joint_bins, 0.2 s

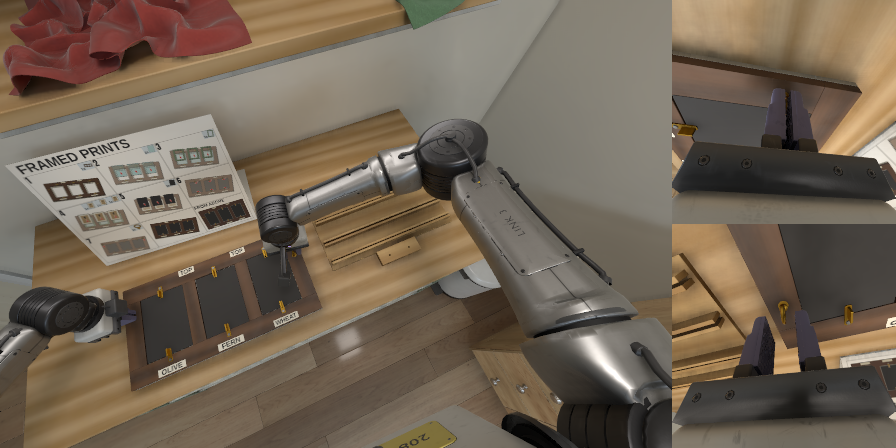R joints 79 13 -107 95 77 -72 90, 455 16 893, 0 0 -100, 8 100 0, 24. L joints 41 69 -64 102 70 -73 125, 432 437 867, 0 0 -100, 100 5 0, 3. Torso joints 476. Base. Head -20 66. Camera 216 -20 1522, 38 -14 -91, -34 -94 0

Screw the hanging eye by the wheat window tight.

123 127 125 124 124 131 122 66 128 128 128 128 128 128 128 0 128 128 128 128 128 128
